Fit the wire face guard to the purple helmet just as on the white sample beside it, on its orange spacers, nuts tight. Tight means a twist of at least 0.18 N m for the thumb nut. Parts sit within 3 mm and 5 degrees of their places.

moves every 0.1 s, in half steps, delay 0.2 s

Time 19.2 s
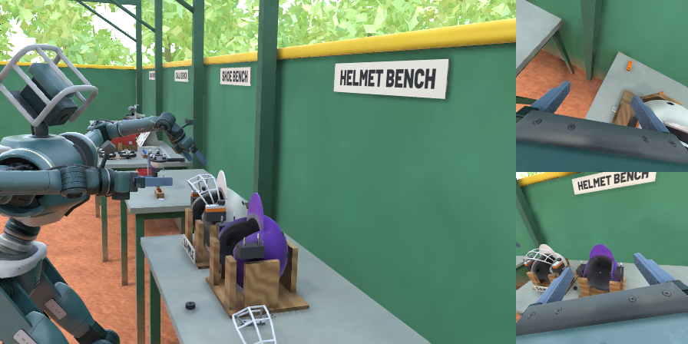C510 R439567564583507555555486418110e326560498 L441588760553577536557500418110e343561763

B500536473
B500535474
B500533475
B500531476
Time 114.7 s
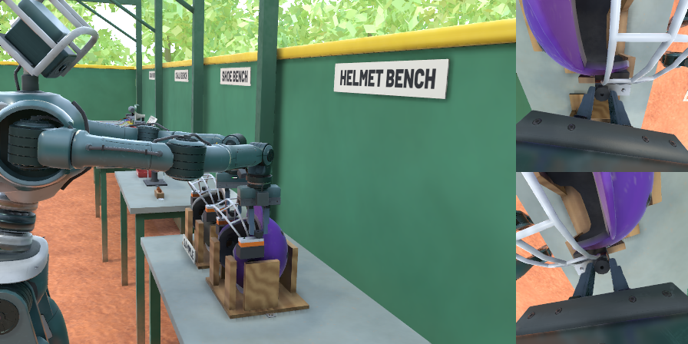C510 R503606580502600500600498504027e461546517 L482607633501600499400501510025e410553656

R498500498500528500500 L498500498500528502500
hold
hold
R500498500500486500510 L496502500500486502510
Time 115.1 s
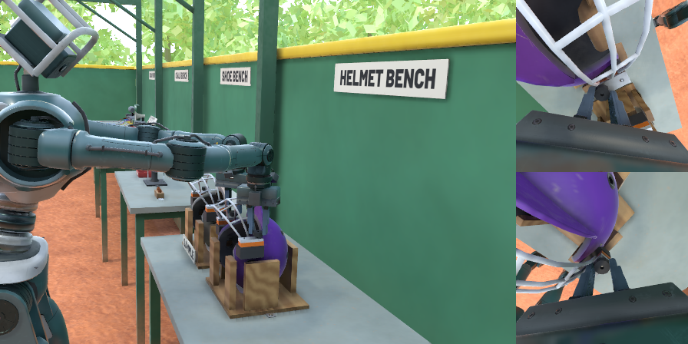C510 R503606580503600500596497473027e461546517 L482607633500600499408501540025e410552656

R500498500500466500506 L496502500500466502508
R500500500498434500500 L498502500500432502500
R500500500498404502500 L500498500500402500500
R500500500498390502500 L500500500500388500500
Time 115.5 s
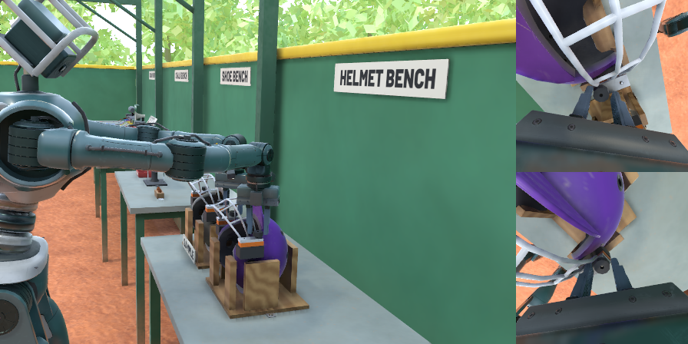C510 R503606580503600500600497498033e461546517 L482607633500600499401500516033e410553656

R500500500498386500500 L500500502500386500500
R500500502498384500500 L500500500500386500500
R500500500498392500500 L500500500498394500500
R500500500500432500500 L500500500498432500500
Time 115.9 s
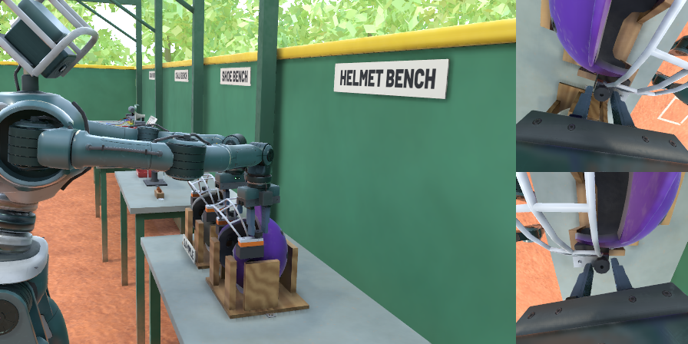C510 R503606580502600499570499571033e461546517 L482607633500600499420500439033e410554655

R500500500500474500500 L500500500500474500500
hold
L500500500500500500500
R500500500500502500489 L500500500500502500488
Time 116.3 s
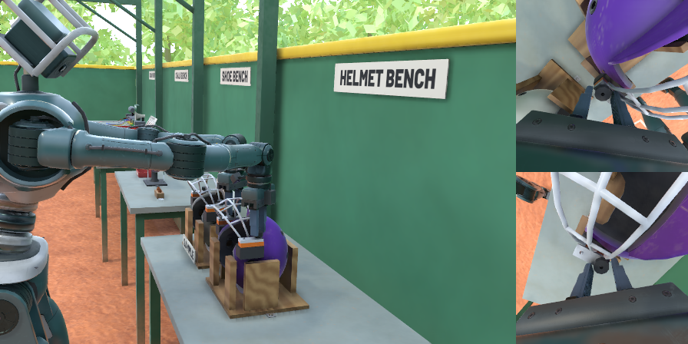C510 R503606580502600500545499589033e461546517 L482607633500600499442499418033e410554655

R500500498500514500500 L500500500500514500500
R500502498500532500500 L500500498500532500500
R500502498502566500500 L500498498500564500500
R500502500502596500500 L500500498500596500500
